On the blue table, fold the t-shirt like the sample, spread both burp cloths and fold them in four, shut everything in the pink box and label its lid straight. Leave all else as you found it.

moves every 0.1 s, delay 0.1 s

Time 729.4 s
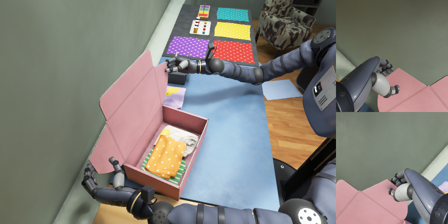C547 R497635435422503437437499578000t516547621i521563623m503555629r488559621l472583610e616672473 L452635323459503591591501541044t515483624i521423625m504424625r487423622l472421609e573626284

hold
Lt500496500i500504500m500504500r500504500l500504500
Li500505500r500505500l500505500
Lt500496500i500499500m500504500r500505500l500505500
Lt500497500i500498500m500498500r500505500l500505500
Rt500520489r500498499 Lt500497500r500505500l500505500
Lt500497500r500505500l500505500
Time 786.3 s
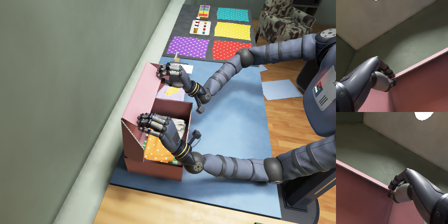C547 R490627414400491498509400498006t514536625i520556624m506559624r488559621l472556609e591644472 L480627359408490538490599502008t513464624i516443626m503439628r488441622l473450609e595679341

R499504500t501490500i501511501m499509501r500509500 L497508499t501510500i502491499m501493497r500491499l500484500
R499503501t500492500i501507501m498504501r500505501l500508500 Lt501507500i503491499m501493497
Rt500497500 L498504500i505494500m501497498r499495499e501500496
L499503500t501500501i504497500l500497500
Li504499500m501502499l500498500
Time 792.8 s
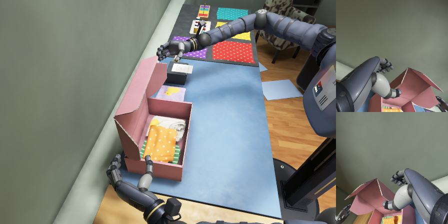C547 R498627450463508407407493537064t515507624i521586626m504587625r487586622l472589609e612614509 L474627323491507599599508509064t515493624i521414625m504414625r487413622l473411609e578608275

R475505499496499497500 L477504510503498496500
R473503494499498499500 L478503516
R476500492 L482502516
R487500495 L490501510
R498499499500500500500
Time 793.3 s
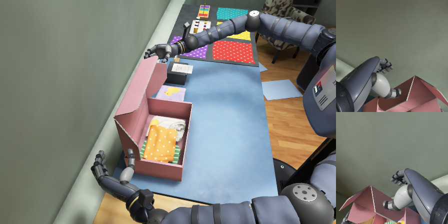C547 R484630449465503406406500535064t515507624i521586626m504587625r487586622l472589609e599611498 L461630330488503599599500512064t515493624i521414625m504414625r487413622l473411609e568612288

hold
hold
hold
R499501500
hold
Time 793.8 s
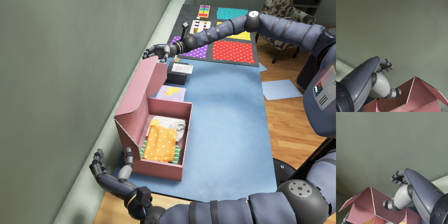C547 R483629448465503406406500535064t515507624i521586626m504587625r487586622l472589609e599611497 L461630330488503599599500512064t515493624i521414625m504414625r487413622l473411609e567612289

Rt500498500i500503500m500502500r500503500 Lt500501500i500498500m500498500r500499500l500498499
R499500497t500496500i500504500m500504500r500505500l500501500 L501499502t500504500i500496500m500496500r500496500l500496499
R498500493500499500500 L500500505i500496500
R497500490l500502500 L500500507
R497500490500499500500l500502499 L501500508
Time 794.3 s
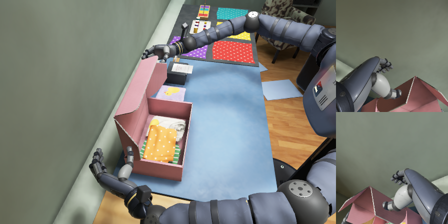C547 R483630447465503406406500535070t515504624i521589626m504590625r487591622l472590609e598611496 L461629331488503599599500512070t515496624i521411625m504411625r487410622l473410609e567612289

R497500491 L501499508
R498499491500499500500 L501499508500501500500
R498499491 L501499508
R497500491500499500500 L501499508
R497500490 L502499509
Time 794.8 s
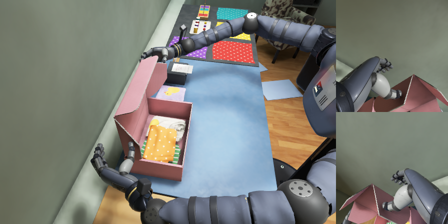C547 R481629442467503406406500533072t515503624i521590626m504590625r487591622l473589609e595611494 L461630335489503599599500511071t515496624i521410625m504410625r487409622l473409609e567612289

R498500490501499500500 L502499509
R498499490 L502500509499501500500
R498499490 L501500509
R498500490 L501500511500501500500
R498500490499499500500 L502500511
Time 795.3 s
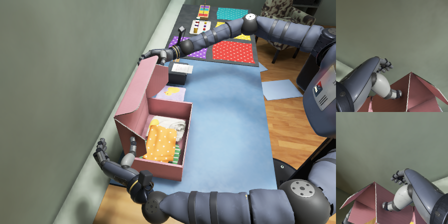C547 R480629436468504405405500532072t515503624i521590626m504590625r487591622l473588609e593611491 L462629340490504599599500510071t515497624i521410625m504410625r487409622l473409609e567611289

R498500490 L502500510500501500500
R498500490 L502500509500501500500
R498500490 L502500511500501500500
R498501490501499500500t501500501 L502500511500501500500
R498500491 L502500510500501500500
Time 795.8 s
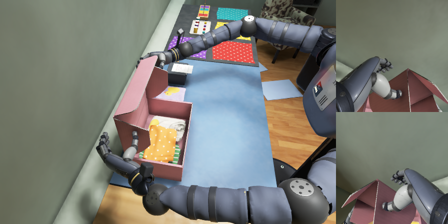C547 R479629431469503405405500531072t515503624i521590626m504590625r487591622l473588609e591612488 L463629345492504600600500508072t515497624i521410625m504410625r487409622l473409609e567611290

R499500491 L502500510500501500500
R499500490t500501500 L502500510t499501501e499495502
R499500490499499500500 L503499510500501500500e499495502
R499499491 L503499511
R499499491 L502500511
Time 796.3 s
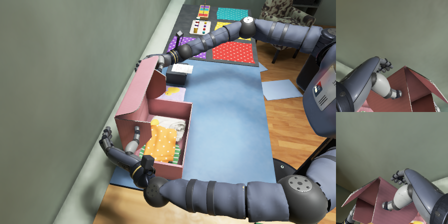C547 R478630426471503404404500529071t515504625i521590626m504590625r487591622l473588609e590613486 L464629351494504600600500506072t514497625i521410625m504410625r487409622l473409609e566610291

R499499494 L501500507
Rt500500499 L501500503t501500499
hold
hold
hold
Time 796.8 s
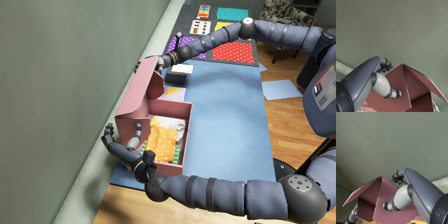C547 R478629424471503404404500529071t515504624i521590626m504590625r487591622l473588609e589613485 L464629354494504600600500506071t515496624i521410625m504410625r487409622l473409609e566610291

hold
R504501497501500501500t500505501i500497500m500495500r500496500l499498500 L504500500500501500500t500494500i500506500m500505500r500505500l500504501
R508501496l499498500 L508501500500502501500
R509502496501500502500i500497500m500495500r500496500 L509501500500502503500t500499500i500501500m500501500r500505500
R509502497501500504500t500499500i500501500m499500500r500497500 L509502499501501504500t500491500i500505500m500502500
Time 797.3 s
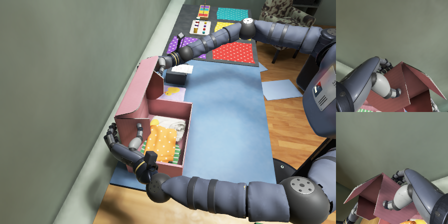C547 R480630423471504404404499529063t515508625i521587626m504586625r487588622l473584611e590614486 L467630353496504600600501504062t515492624i521415625m504414625r487413622l474416610e567610290

R509503497501500505500t500509500i500496500m500498500l499505499 L509503499501501505500t500499500i500501500
R509503498501500505500t501523497i500489499m500494499l499506498 L509504498501501505500
R509504498501500505500t502535492i500482498m500490498l499504499 L510504498501501505500
R509504498501500506500t502523495i500488499m500493499r500496500 L510504498501501505500
R510505498501500506500t501510498i500489499m500490499r500491500l500503499 L509504498501501506500
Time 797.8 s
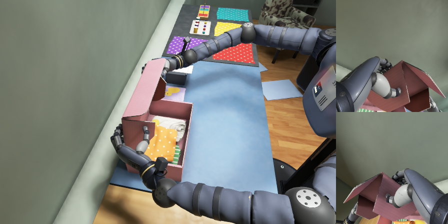C547 R485631422471503404405489528030t516533621i521578625m504579624r488585622l473587610e593621490 L472631353498502600599510502060t515491624i521416625m504415625r487415622l474416611e570613286

R510505498500500505500t499497502m500492500r500486500 L508504499501501506500
R509506498501500505500t499494502i499493499r500488500 L508505499501501505500
R509506497501500505500t499495502i499497500r500492500 L509505498501501505500
R509506497501500506500t499496501i500499500m500498500r500499499 L509505498501501506500
R509507497501500506500t499496501r500498499 L508505498501501506500t500499501
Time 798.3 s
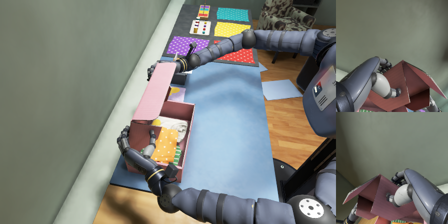C547 R490633421471502404407478528027t516529623i521572625m504572625r488572622l473589609e597630492 L477634351500500600598521500061t515491624i521416625m504415625r487415622l474416611e572617283

R509507498501500505500t499497501i500500501 L508505499501501506500
R509506498501500505500t499497500m500499500r499500500 L508505499501501506500
R509506497501500506500t499498500r499500500 L509505499501501505500t499499500
R508507497501500506500t500498500i500500499m500500501r500501500 L509506499501501505500t500497500i500503500m500501500l499500499
R508507498501500505500t500498501i500500499m500499500r501499500 L508506499501501506500t500490499i500507500m500503500r500502500l499503499
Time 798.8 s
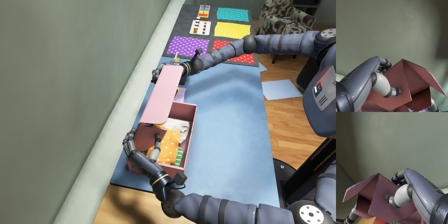C547 R494636420470501404410467528033t515525623i521573626m504573625r487573622l473589609e601637492 L481636351502498600595531499060t515491625i521415625m504415625r487414622l474416611e573621282

R508506498500500505500 L507506499501500505500t501484498i500510499m500505499
R505504498500500503500r500499500 L505504500501500503500t501488499i500508500l499493498
Lt500492499i500508500m500506500l499496499
R500500499i500501500 Lt500498500m500506500r500501500l500498499
Lt500501500i499506500l500499500
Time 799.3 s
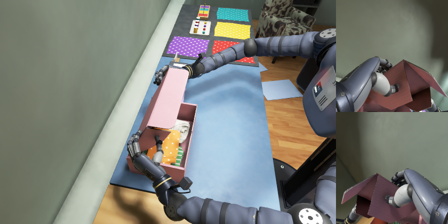C547 R497638420470500404412462527035t516523624i521573625m504572625r487573622l473589609e603641492 L484638350503497600593538499044t516479624i522421625m504419625r487416622l473414609e574624281

Rt499488500i500511500m500512500r500512500 Lt500503500i499504500m500503500l500499500
Lt500503500i499503500
Rt500495500i500501500m500503500r500503499l500495500 Lt500503500i500502500l500499500
Rt500493500i500503500m500503500r500503499l499501499 Li500501500l500499500
Rl499501499 Lt500503501m500501500
